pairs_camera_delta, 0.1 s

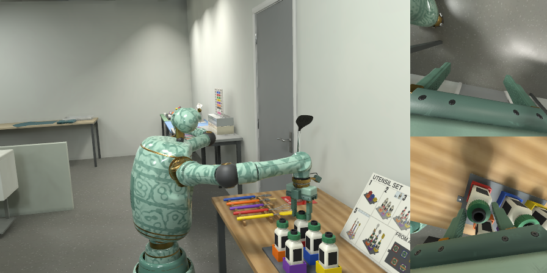R 376 307 1448, 5 99 16, 67 9 -74, 53. L -166 132 2549, 4 99 16, -18 -15 97, 110. Base. Camera 1502, -5 -99 -16

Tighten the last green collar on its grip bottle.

R: position x=+0 y=-1 z=+0 rotation rx=-1.0 ry=-19.8 rz=-3.3 | base forward=+0 left=+0 turn_left=+0.0
